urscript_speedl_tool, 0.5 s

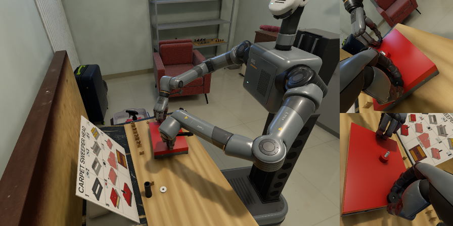R -60 672 931, -1 100 0, -44 0 -90, 20, tips 17 25 124, 25 64 125, 6 60 124, -13 40 67. L -14 672 705, -1 100 0, 13 0 -99, 14, tips 16 -34 123, 25 -66 124, 6 -63 125, -14 -43 56. Base. Camera 748, -2 56 83, 100 3 0

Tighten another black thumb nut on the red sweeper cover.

speedl(in_tool([0.002, -0.001, -0.002, 0.01, 0.01, 0.02]), a=5) # right
rq_move(180) # right
set_thumb([0.000, 0.000, 0.000]) # right
set_index([0.002, 0.016, 0.000]) # right
set_middle([0.000, 0.020, 0.000]) # right
set_ring([0.000, 0.000, 0.000]) # right
speedl(in_tool([0.000, 0.000, 0.000, 0.00, 0.00, 0.00]), a=5) # left
rq_move(255) # left
set_thumb([0.000, 0.000, 0.000]) # left
set_index([0.000, 0.000, 0.000]) # left
set_middle([0.000, 0.000, 0.000]) # left
set_ring([0.000, 0.000, 0.000]) # left
set_base([0.000, 0.000, 0.000])
